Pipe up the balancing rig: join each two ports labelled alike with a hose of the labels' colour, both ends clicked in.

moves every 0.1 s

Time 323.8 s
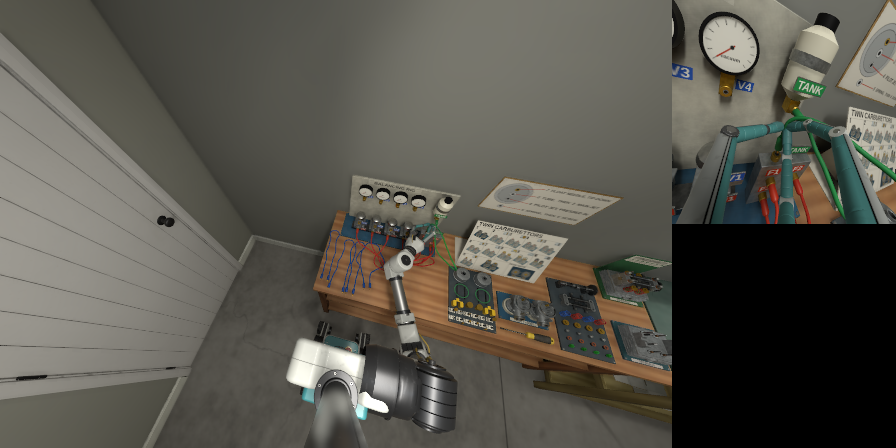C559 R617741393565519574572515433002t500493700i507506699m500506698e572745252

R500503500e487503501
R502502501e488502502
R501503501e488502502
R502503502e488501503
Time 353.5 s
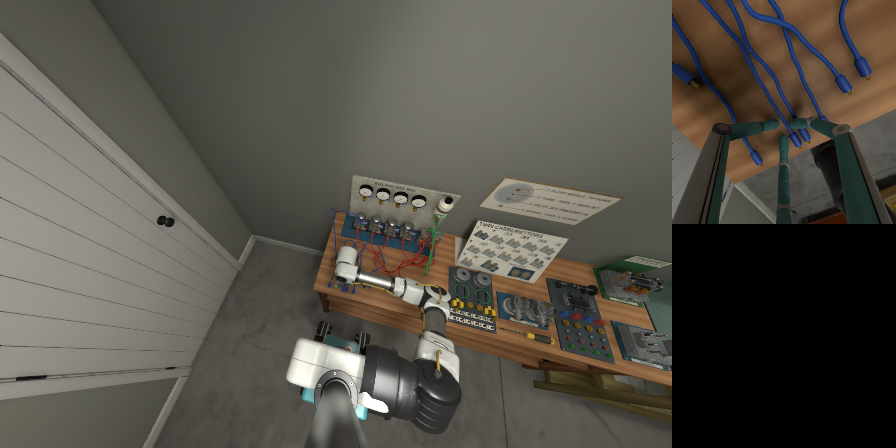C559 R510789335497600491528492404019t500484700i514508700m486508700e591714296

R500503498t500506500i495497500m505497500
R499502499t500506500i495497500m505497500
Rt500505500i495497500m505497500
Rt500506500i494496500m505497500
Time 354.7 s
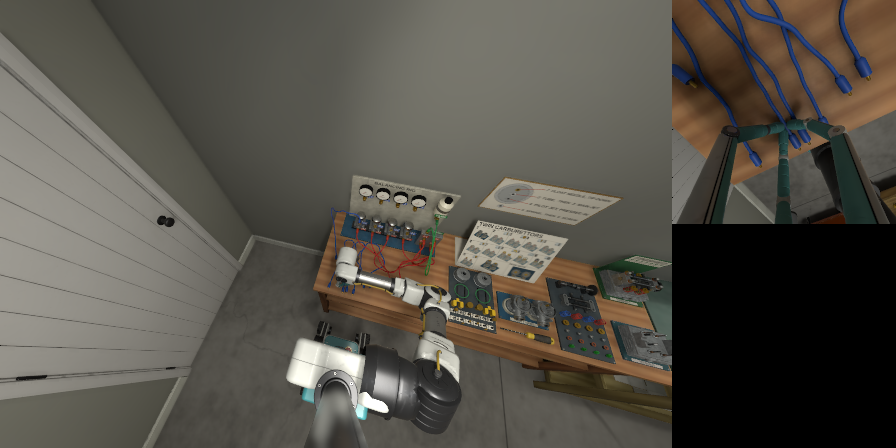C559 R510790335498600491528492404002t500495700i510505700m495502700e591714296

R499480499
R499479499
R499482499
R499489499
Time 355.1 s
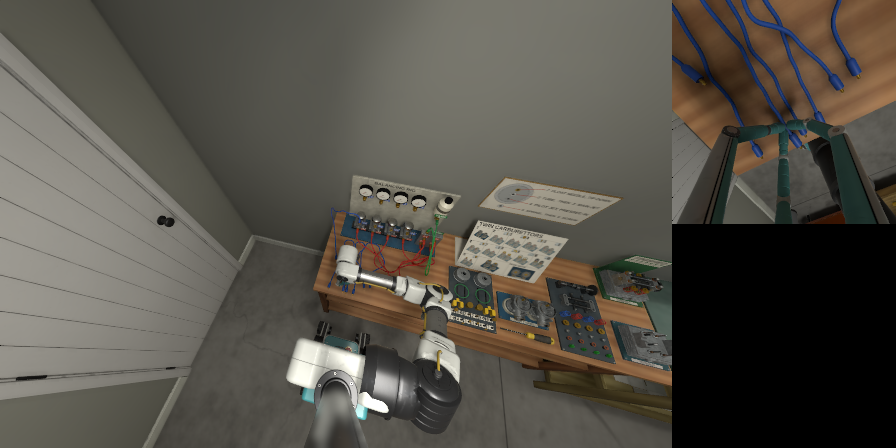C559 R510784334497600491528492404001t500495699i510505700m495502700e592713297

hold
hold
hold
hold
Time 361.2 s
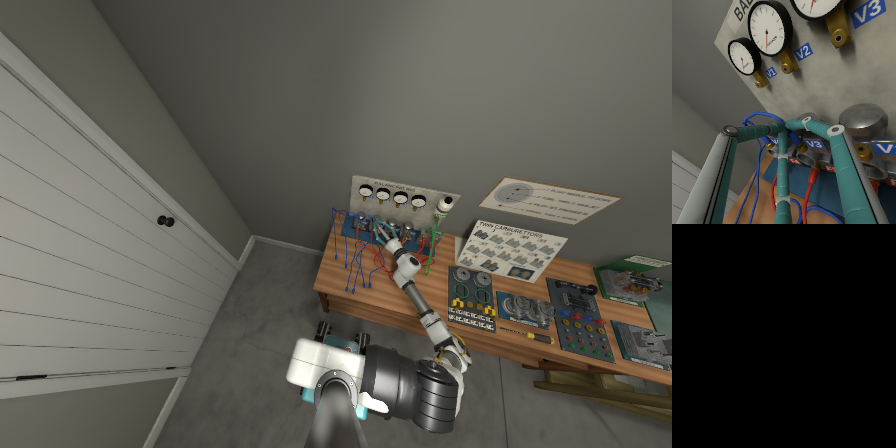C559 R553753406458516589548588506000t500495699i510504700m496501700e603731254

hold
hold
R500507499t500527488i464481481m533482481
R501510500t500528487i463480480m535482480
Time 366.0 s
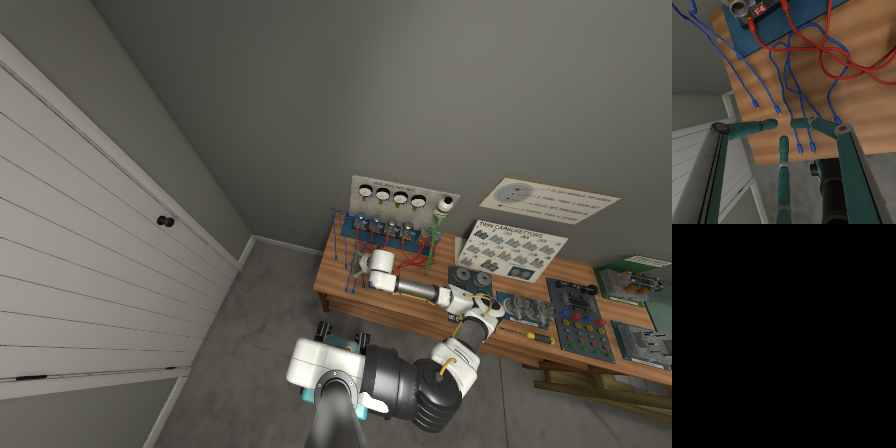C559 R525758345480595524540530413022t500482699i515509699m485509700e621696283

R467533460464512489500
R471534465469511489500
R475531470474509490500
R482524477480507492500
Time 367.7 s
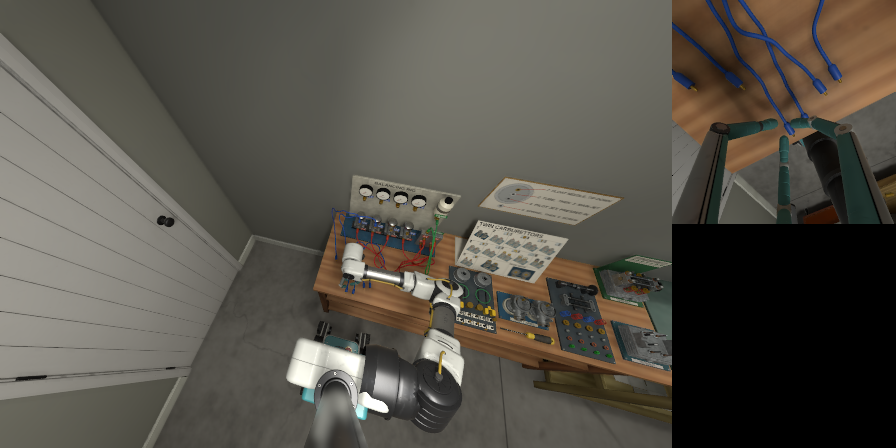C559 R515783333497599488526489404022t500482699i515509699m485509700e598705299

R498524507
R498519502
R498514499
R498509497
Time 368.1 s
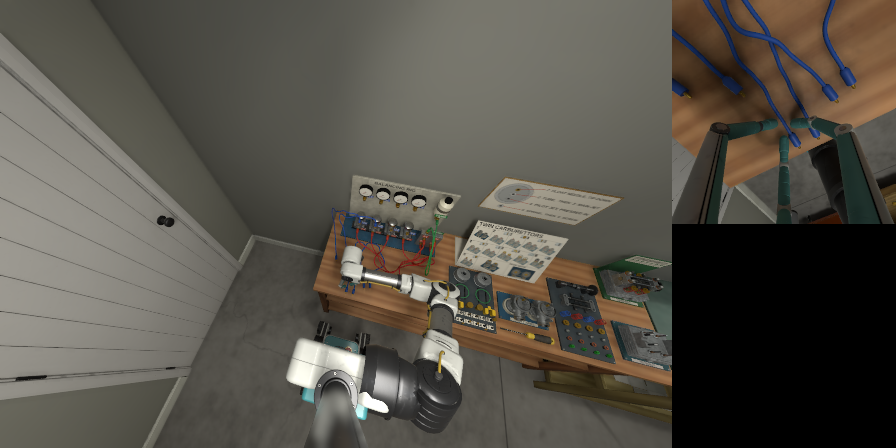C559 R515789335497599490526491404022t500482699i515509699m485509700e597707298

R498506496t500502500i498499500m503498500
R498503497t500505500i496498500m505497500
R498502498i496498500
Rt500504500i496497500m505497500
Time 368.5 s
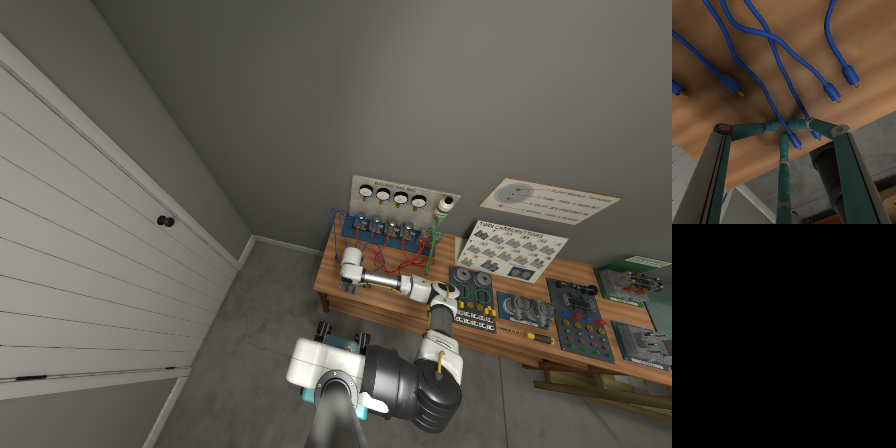C559 R515790334497600491526492404013t500487699i511507699m489506700e597708298

R499501498t500504500i496497500m505497500
Rt500504500i496497500m505497500
Rt500504501i495498500m506497500
Rt500505500i494498499m506497499
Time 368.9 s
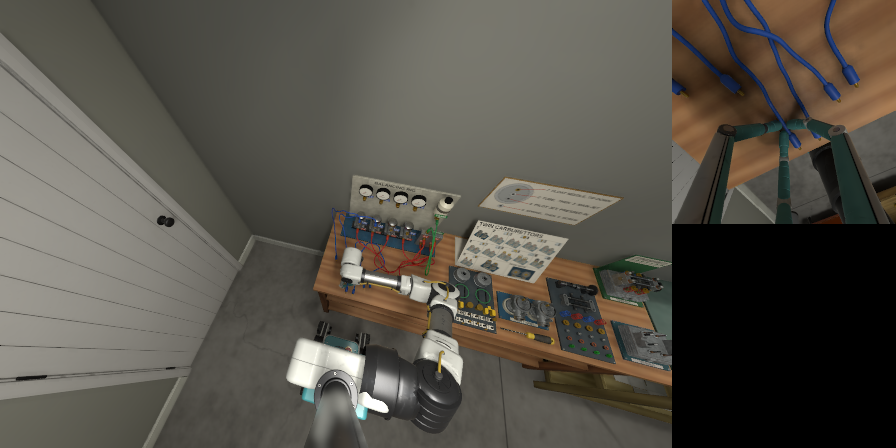C559 R514790334497600491526492404008t500490700i510505701m492505701e597708298

Rt500506500i494497499m507496499
Rt500507499i493496499m504498498
Rt500507499i497499499
R499499498t500507497i491495496m510495496
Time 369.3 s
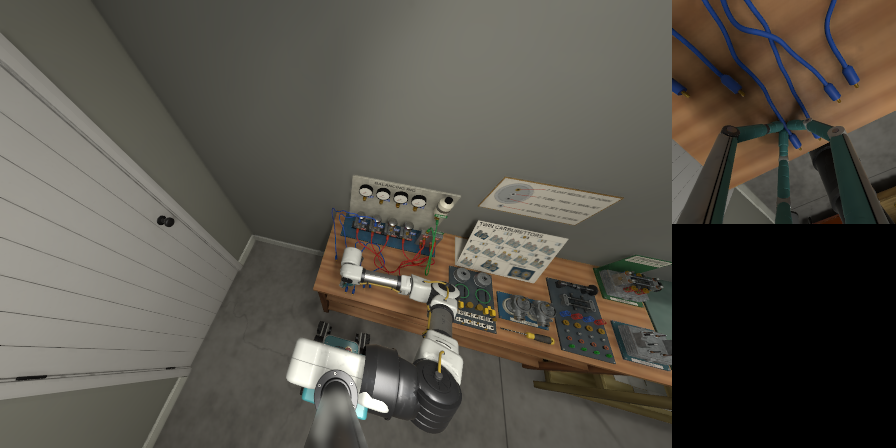C559 R515790334497600491526492404005t500493701i509507701m493503700e597708298

R499495498t500512495i484490493m517491493
R499487498t500518492i477485489m524487489
R499480499i475485488m524487488
R499479499
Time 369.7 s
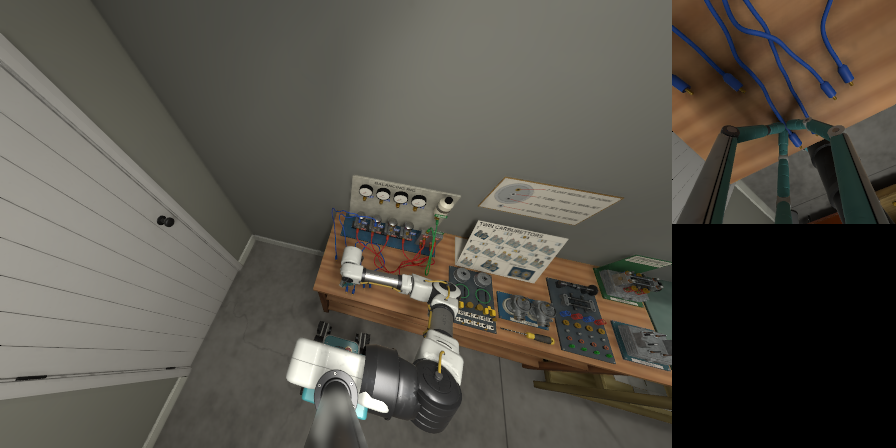C559 R514786334497600491526492404001t500495699i510505700m495502700e597707298

R499483499
R499489499500500499500
hold
hold
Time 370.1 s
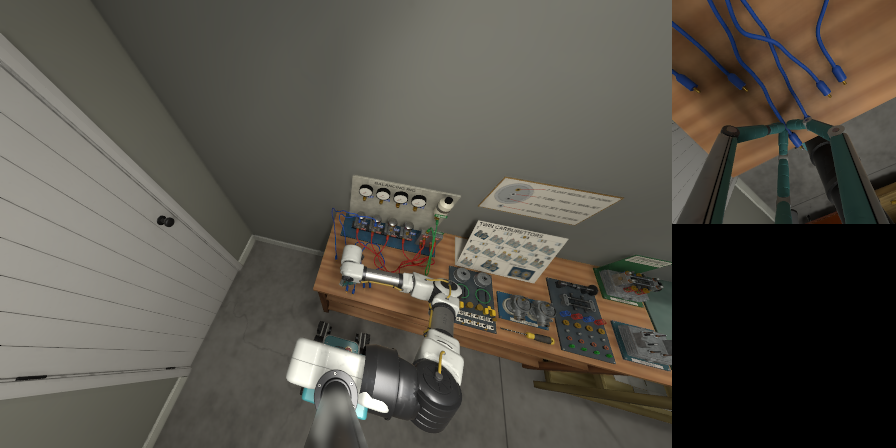C559 R515783334498600491526492404001t500495699i510505700m495502700e598706299

hold
hold
R503496502500499500500t500522490i468482483m531484483
R508492506500498500500t500524489i466481482m532483482
R517485513500496500500m533482482
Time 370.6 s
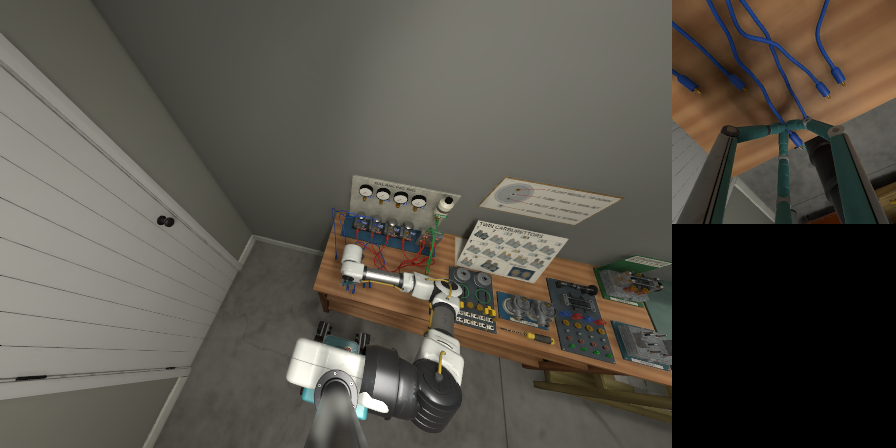C559 R515783334498600491527492404001t500495699i510505700m495502700e598705299

R525478520499495500500
R536471527500492500500
R544465534501489501500
R552461538505485502500
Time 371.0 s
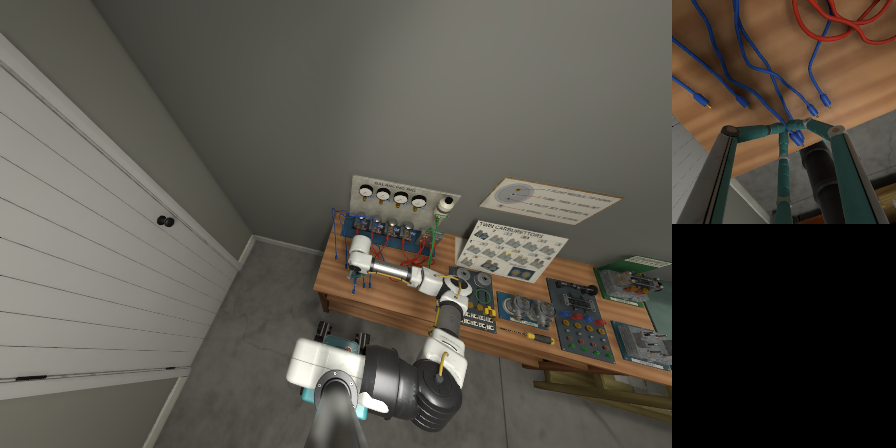C559 R526775342498600490534492406001t500495699i510505700m495502700e604698300

R556460540509482504500
R558460540515478506500
R559461540519476506500
R560462539524474506500
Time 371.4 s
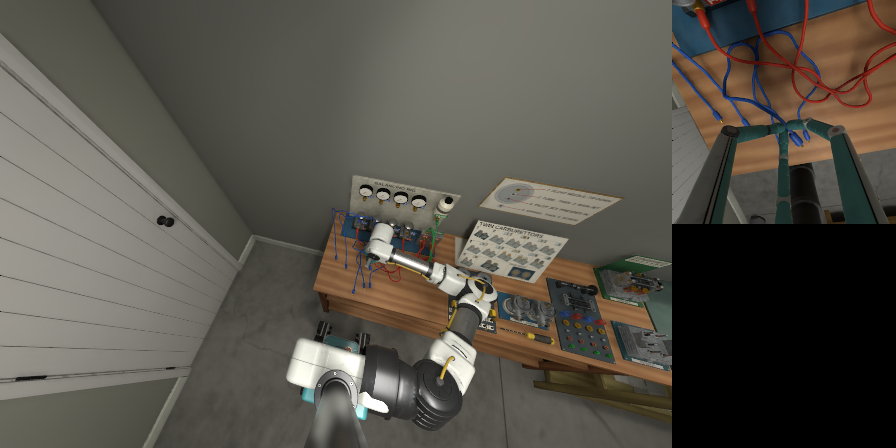C559 R543762355493600502554506416001t500495699i510505700m496502700e617688294

R558464539527474506500
R550470534527478505500e542479450
R540476528526483504500e538461459
R533480524525487504500e534442467
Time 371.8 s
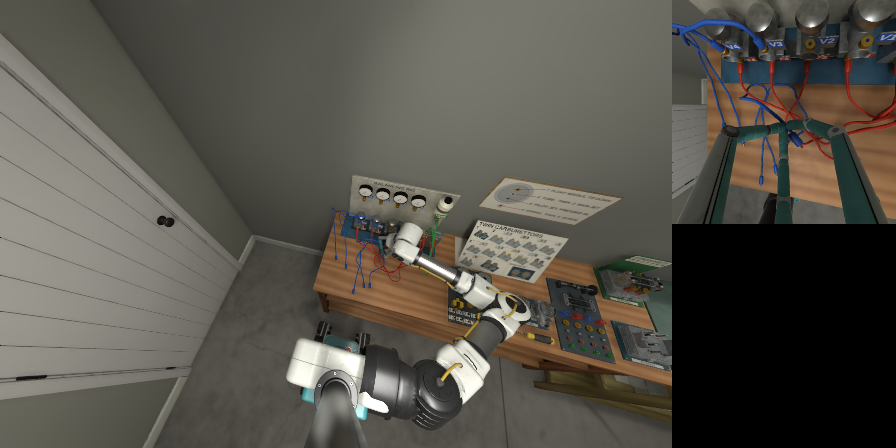C559 R559753369484595527572530437001t500495699i510505700m496502700e630680280

R529483524528491507500e531452461
R528485523531494510500
R524489522534497513500
R521491520535500515500e514525444
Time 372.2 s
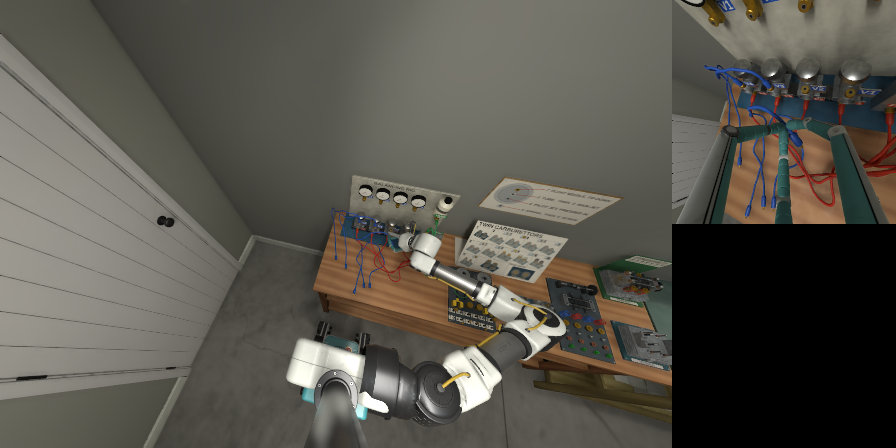C559 R567748378475583550573550454001t500495699i510505700m496502700e639670267

R515493517532501515500e508529453
R510495513527501513500e502533462
R505497510523500512500e495542468
R503498510521500510500e489553469
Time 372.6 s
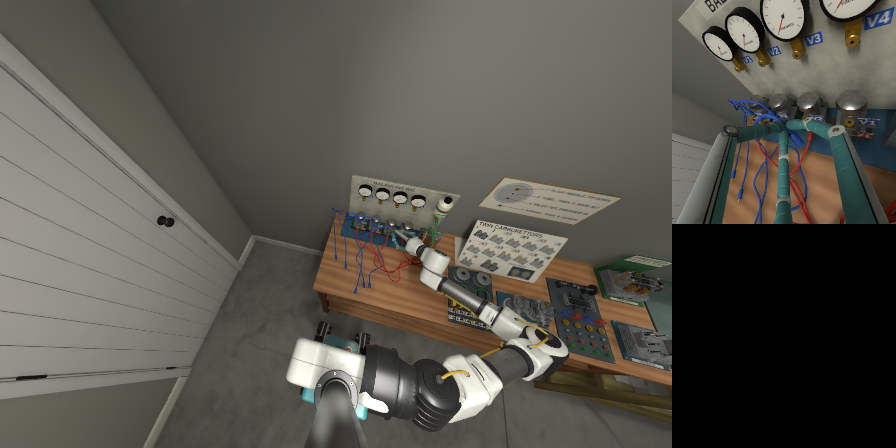C559 R572743386464554576562574476001t500495699i510505700m496502700e640679255

R504500511520500510500
R505501513519500510500
R507503515519501510500
R507506517518501509500
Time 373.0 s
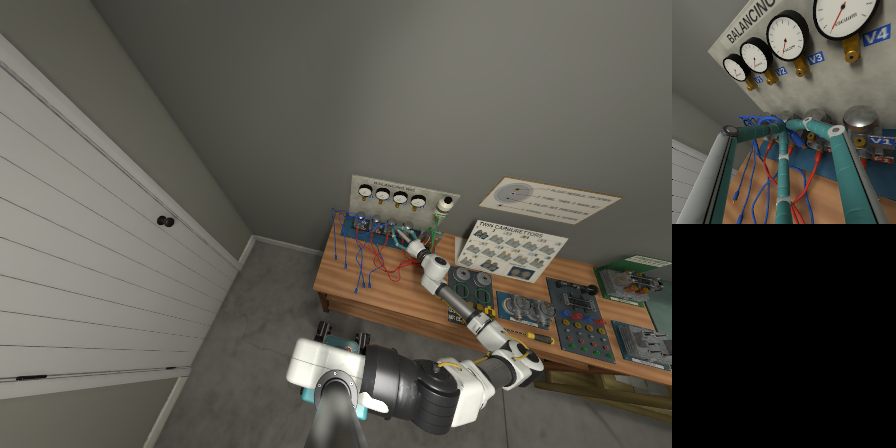C559 R573742391459533585554584493001t500495699i510505700m496502700e633700247

R506510519515502508500
R504512518511502505500
R501512517507502503500
R498509513
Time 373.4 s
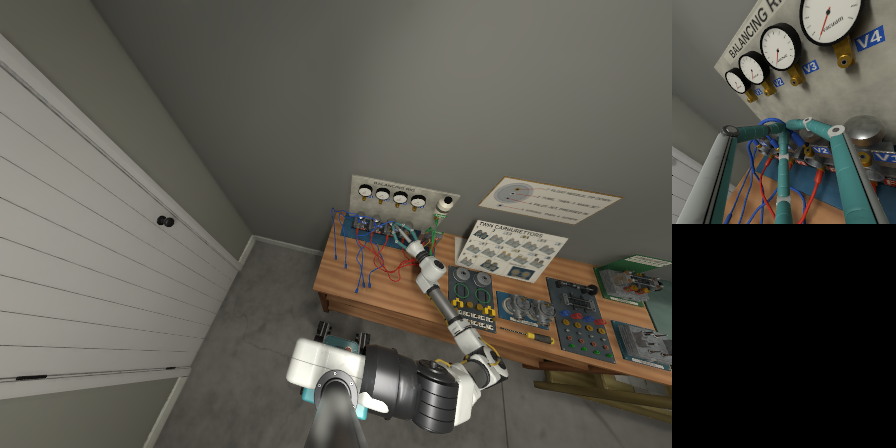C559 R575745397458519589548588504001t500495699i510505700m496502700e620718245

R497506509
hold
hold
hold
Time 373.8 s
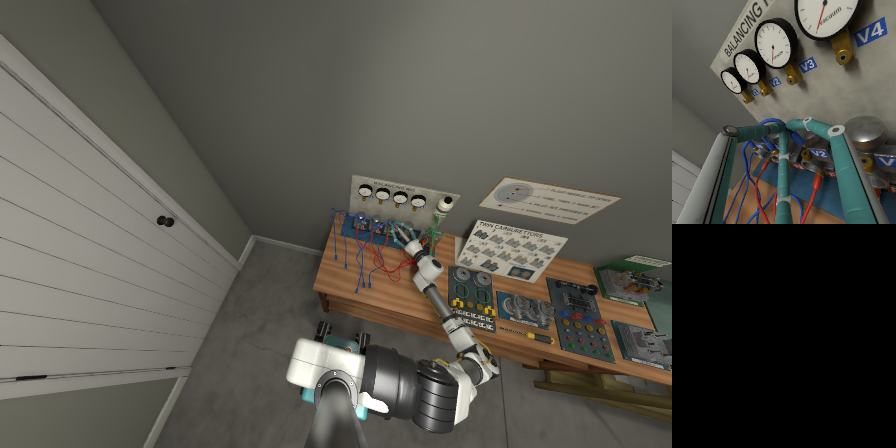C559 R574747400459517589547588505001t500495699i510505700m496502700e617721246

hold
R496501499
R495503498
R493507498
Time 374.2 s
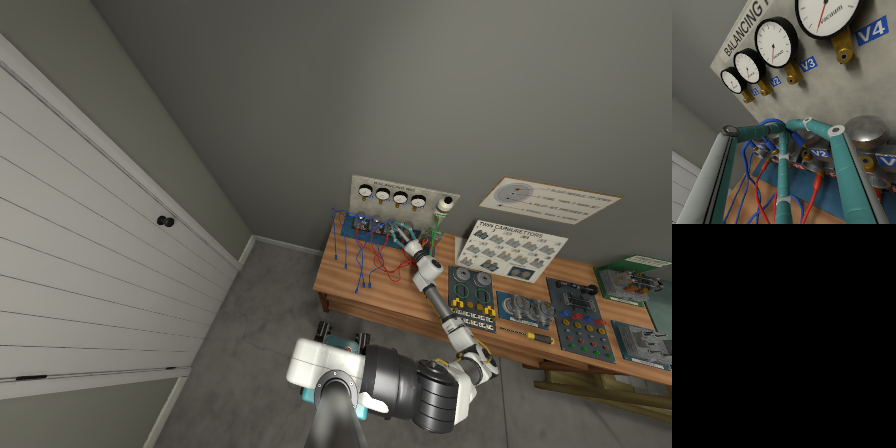C559 R574747400459517589548588505001t500495699i510505700m496502700e616721246

R493508498
R494507499
R496505500
R497504501
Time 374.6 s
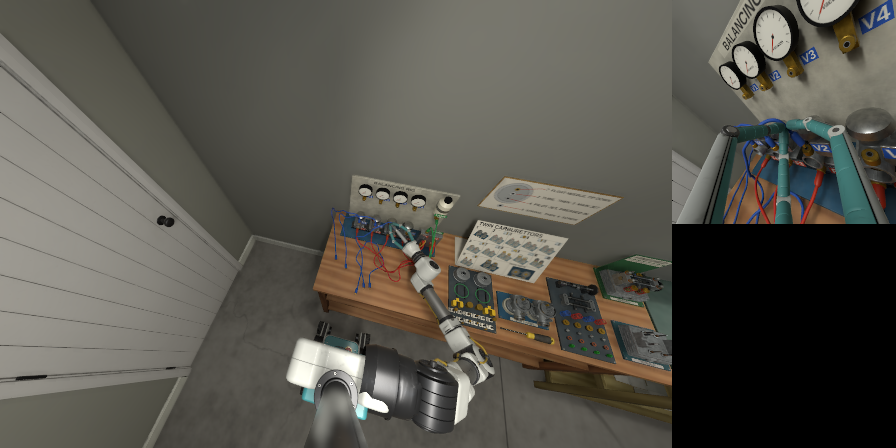C559 R572750400459517589547588505001t500495699i510505700m496502700e615723246

R496503502
R496503503
R495502503
R496502502
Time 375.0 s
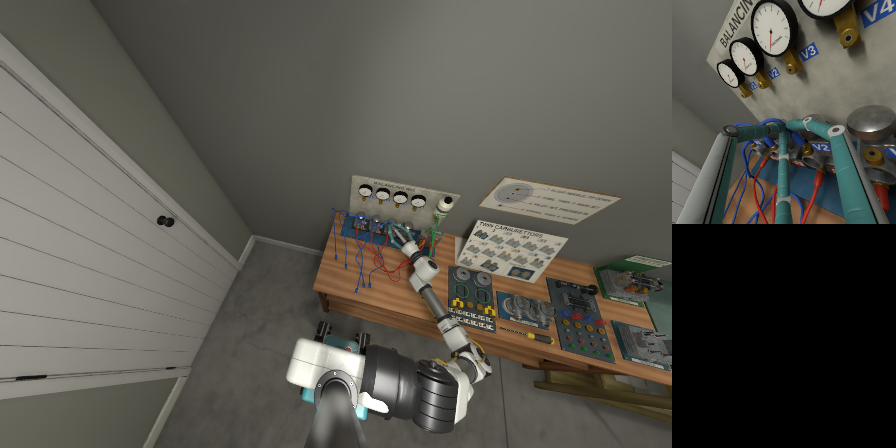C559 R572751401459517589547588505001t500495699i510505700m496502700e613724247

R497502501
R499503500
R501503499
R502503498
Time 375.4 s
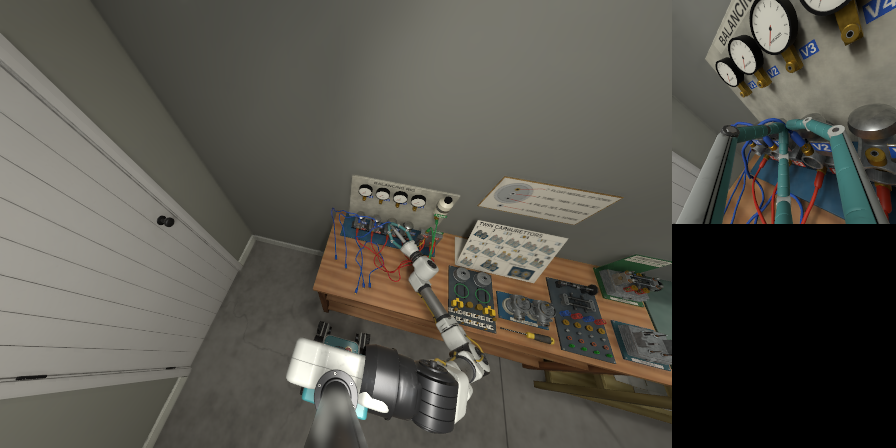C559 R571752401459517589547588505001t500495699i510505700m496502700e613725248

R504503497
R505503496
R506504496
R506504496
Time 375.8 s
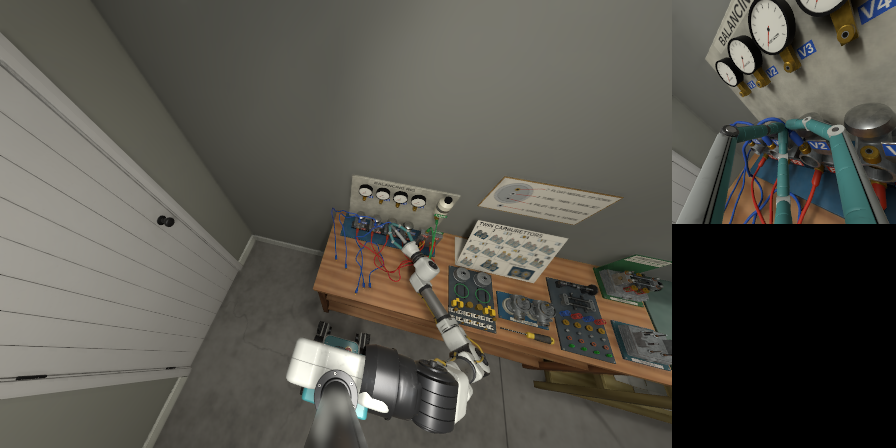C559 R573752401458517589547588506001t500494699i510504700m496501700e613725247

R505504496499500500500
R504504497
hold
hold
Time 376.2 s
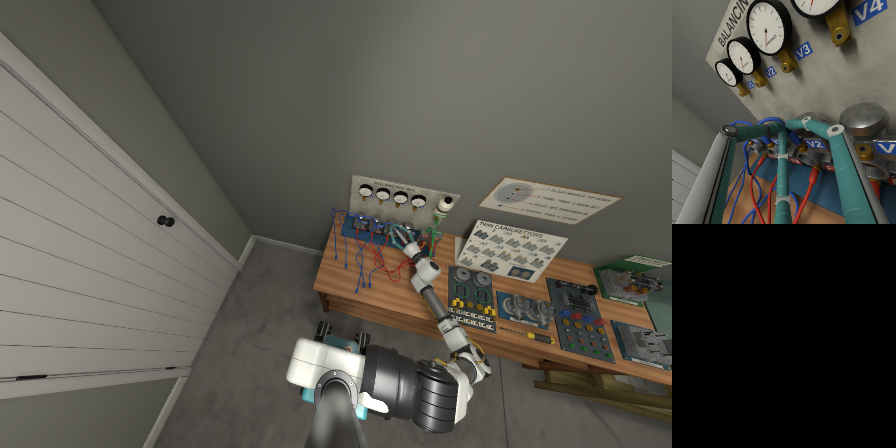C559 R574753400458517589547588506001t500494699i510503700m496500700e613724247

hold
R501506499t500526488i464481481m533483481
R502508499t500527488i463481480m534482480
R502513499i462481479
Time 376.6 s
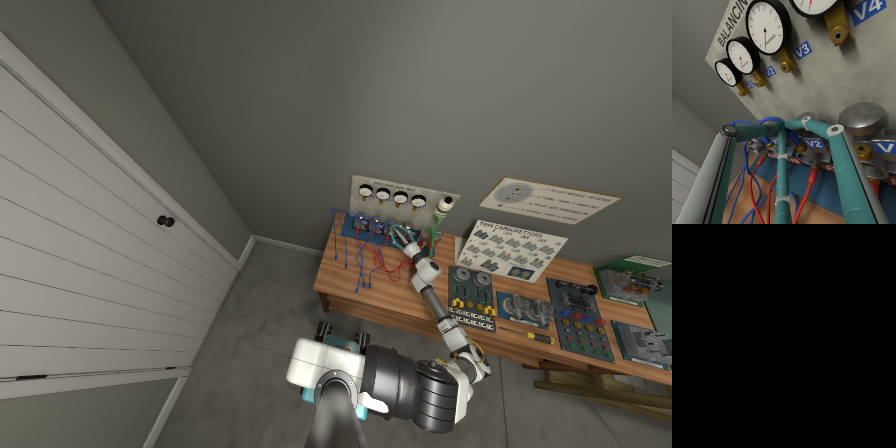C559 R575753400458516589547588506001t500494699i510503700m496500699e613725247

R503517499t500528487
R503520498
R502523498m535484480
R503523498
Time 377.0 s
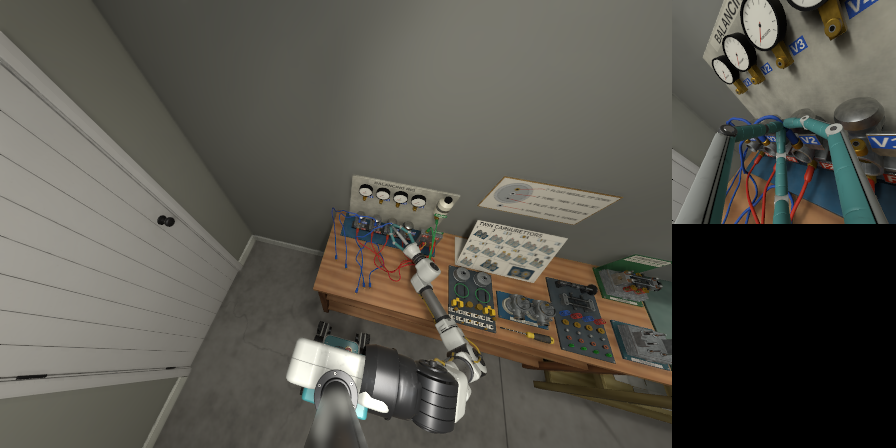C559 R575756401458516589547588507003t500492699i510500700m496497699e612726248

R502521498
hold
hold
hold
hold
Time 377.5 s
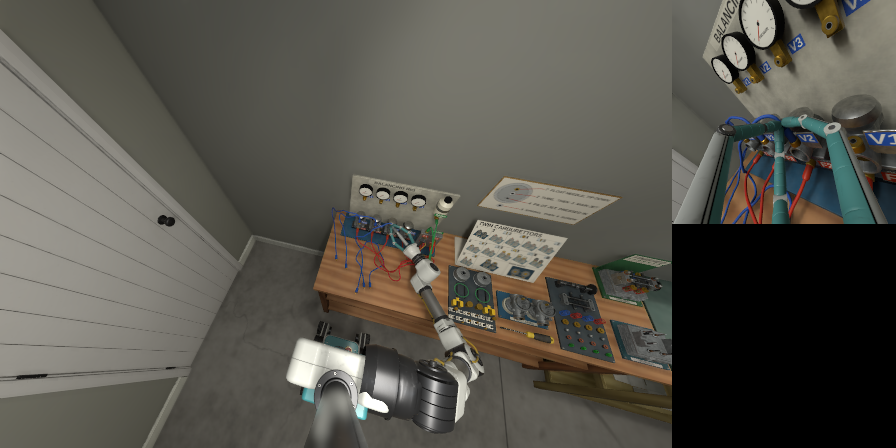C559 R576757402458515589547588508006t500489700i510497700m496494698e610727249

R500510499
R499504499
R498497500
R497493500i463487481m533487482
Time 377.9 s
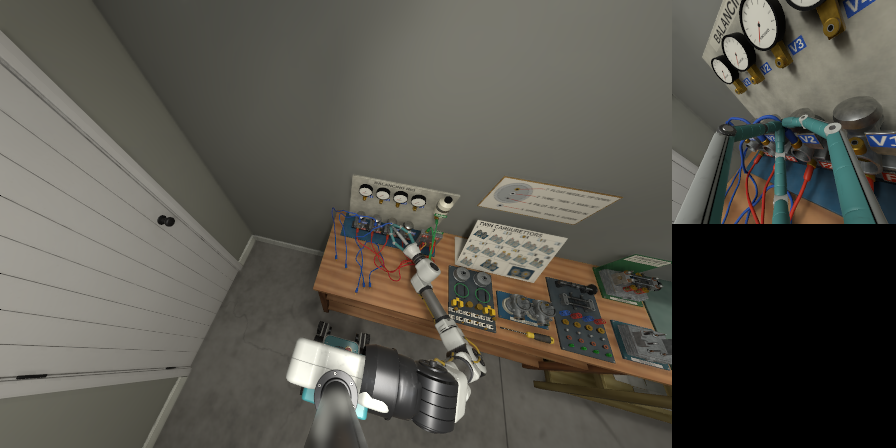C559 R576756401458516589547588506005t500490699i510497700m496495698e611726248

R497493500t500523491i472492487m523493488
Rt500505497i490502495m504504497
Rt500492500i504509499m490511500
Rt500489501i506509500m488511501
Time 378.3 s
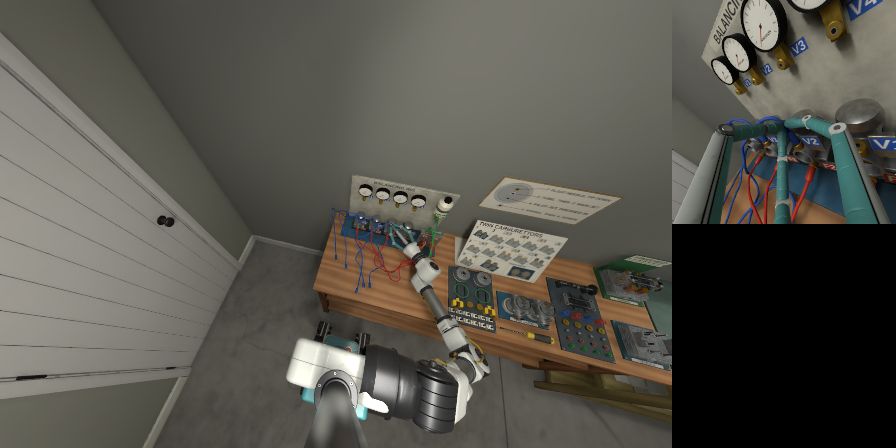C559 R575755400458517589547588505004t500492698i511501698m494501698e612725247

Rt500488502i505510501m488511502
Rt500490502i503503501m493507502
Rt500493501m499501500
R498497499t500495501i500499500m502498500
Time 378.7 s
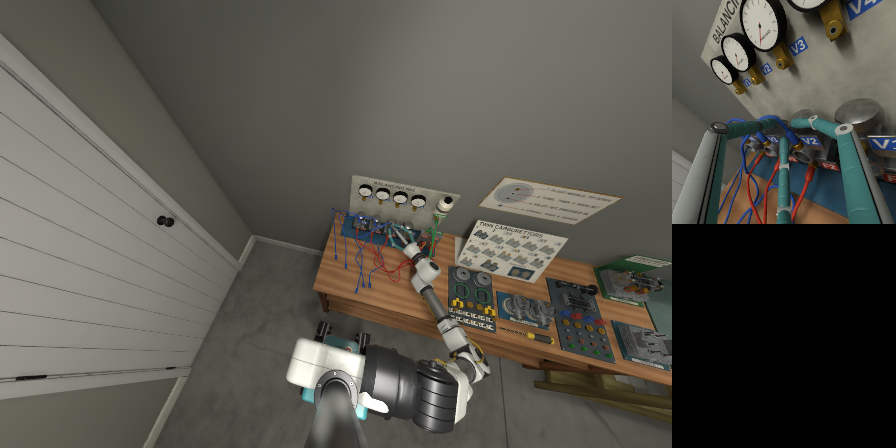C559 R574755400458518589547588505026t500480699i516510700m483511700e612725247

R498496499
hold
R500496496t500498501
R501495492t500498501
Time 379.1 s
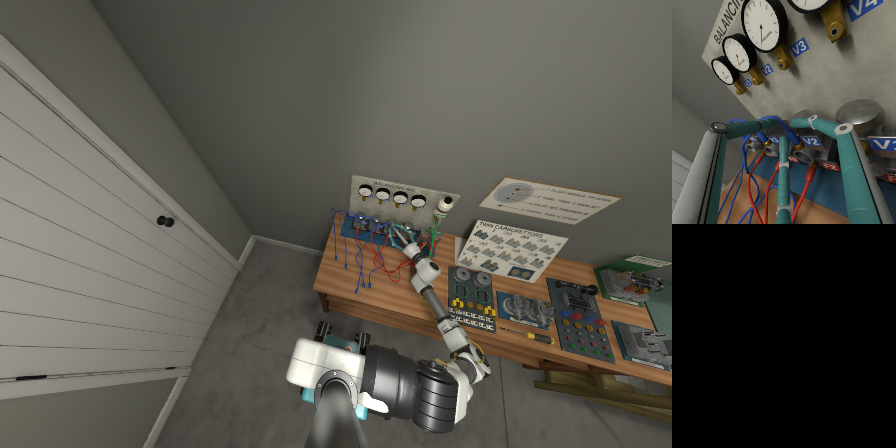C559 R574754399458518589547588505024t500481699i516509699m484509700e613725246

R501491484t500498501
R500487476
R496481465499500500500
R493477458496500500500t500498501
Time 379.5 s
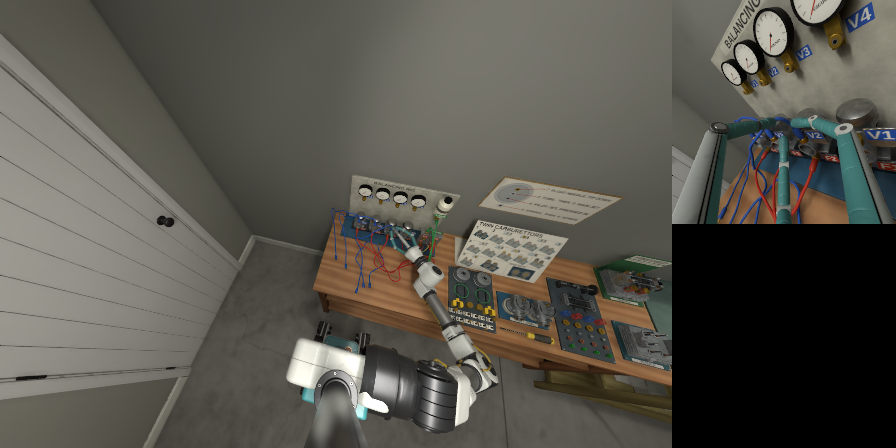C559 R575751393459518589547588504025t500480700i516509699m485509700e615723240

R488478453491500499500t500502500
R483479453485500498500t500503499
R479485457480500497500e554425497
R479490462476501497500e551418513
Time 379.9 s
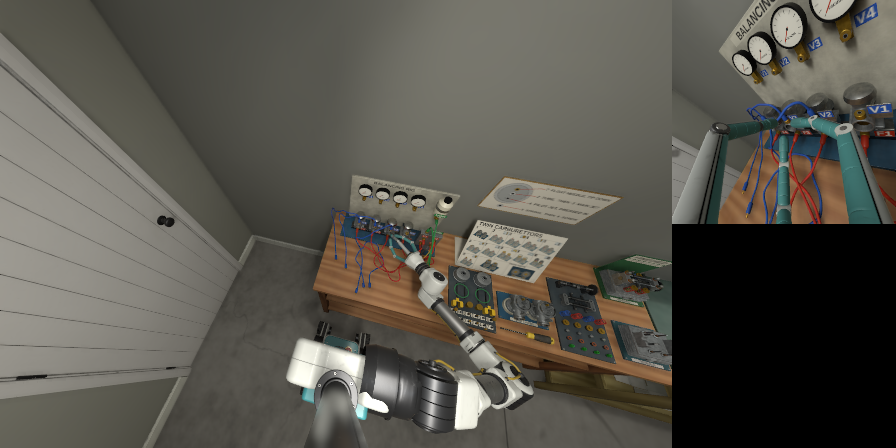C559 R569745378459532585549587490023t500482699i516509699m484509700e629708234

R481497465472503496500e541423522
R481502466468504495500e530434528
R479506465464504494500e519449532
R475508463461504493500
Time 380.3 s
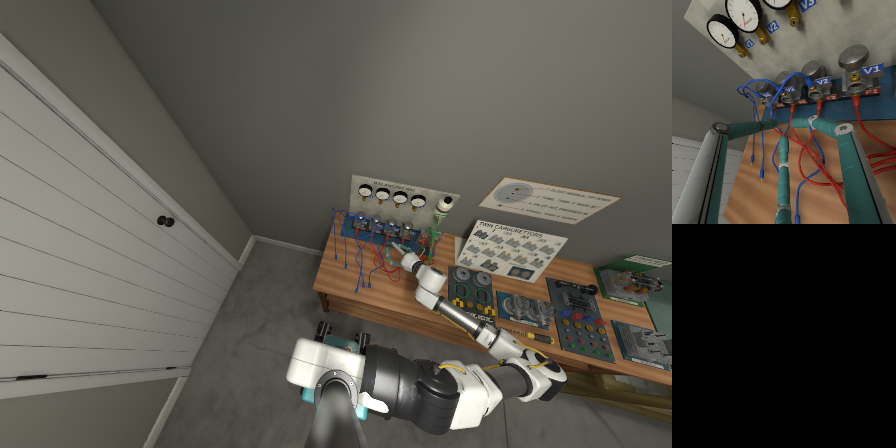C559 R564747368465560572551576461023t500482699i516509699m484509700e639687242

R472509462459505492500
R470510462459505491500
R471513463459506489500
R471518464460507488500
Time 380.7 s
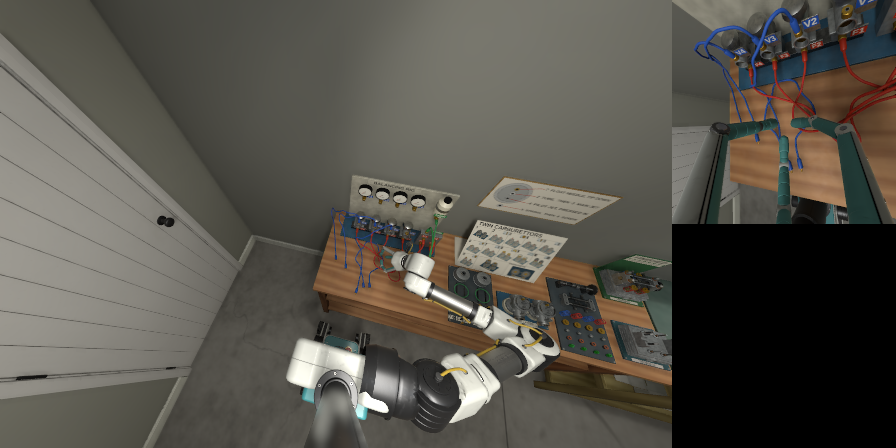C559 R556753354475588541553548430023t500482699i516509699m484509700e638682258

R471524466461508488500
R472531467462509487500
R474534470464508487500
R477534473469507488500
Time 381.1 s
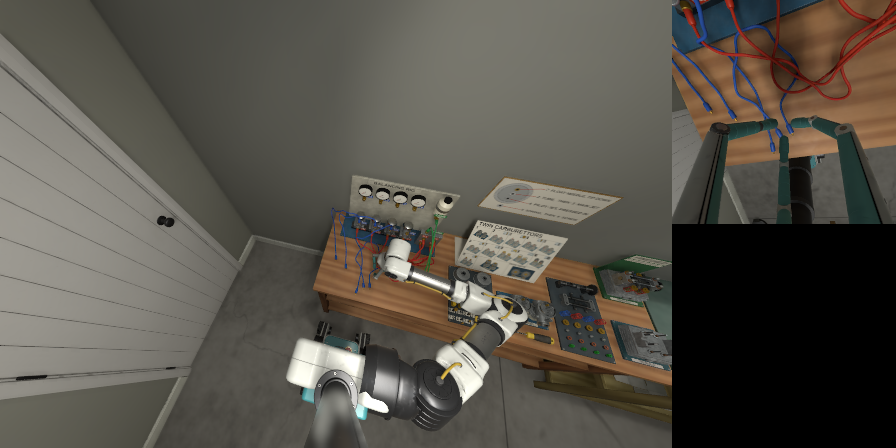C559 R549764341490599504550508414023t500482699i516509699m484509700e629685279

R481530478475506490500
R486524483482505492500
R491516488488503494500
R495509493
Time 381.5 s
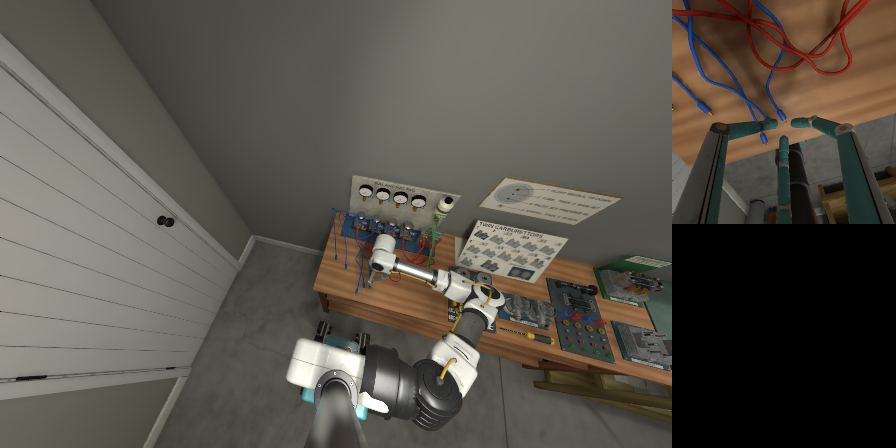C559 R546771335497599485545488412023t500482699i516509699m484509700e620689290

hold
R498500498
hold
hold
R498503501501500500500
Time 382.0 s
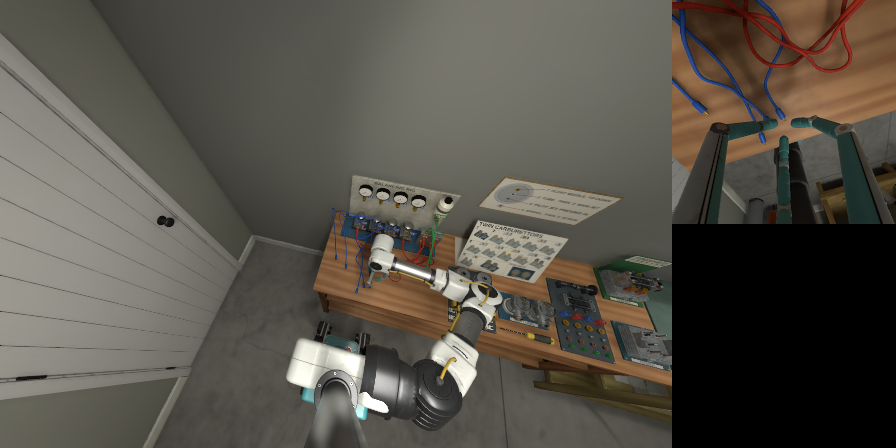C559 R546772334499598482545485412023t500482699i516509699m484509700e618689291

R497508504502500500500
R496517507503500500500
R495523510504500499500
R494529512505500499500
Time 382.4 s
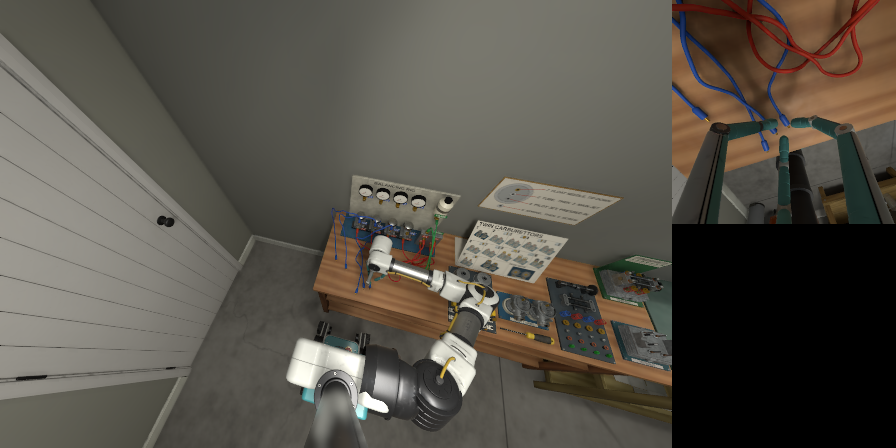C559 R545778337499599485545487411023t500482699i516509699m485509700e617691292

R493530512506499499500
R495528510
R496524506
R497519502502500500500
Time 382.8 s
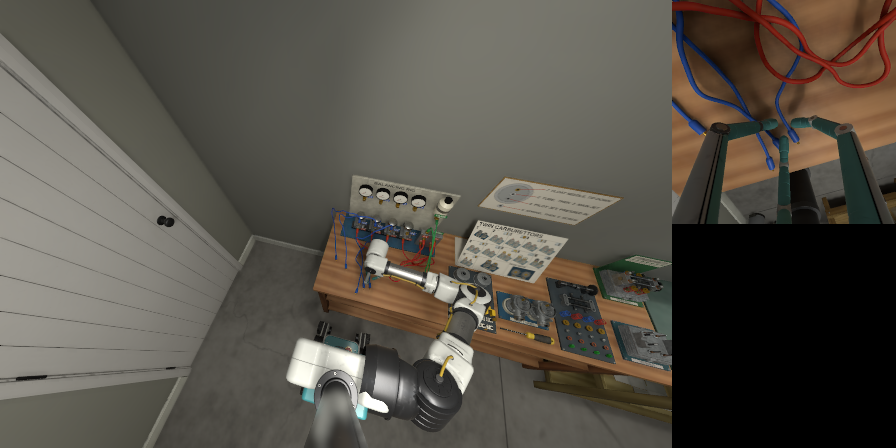C559 R544786340500599489545491411023t500482699i516509699m485509700e614696292

R498515499
R499510497
R499505496t500503500i498499500m503498500
R499503497t500505500i496497500m504497500
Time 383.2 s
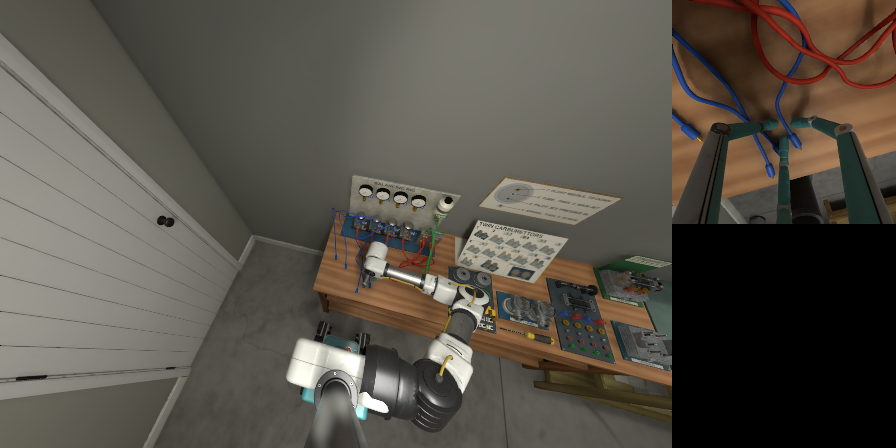C559 R543790340499600490545492411020t500484699i515509699m486508700e613698291

R499502497t500505500i496497500m505497500
R499502498t500505500i496497500m505498500
Rt500504500i496498500m505498500
Rt500504500i496498500m505497500
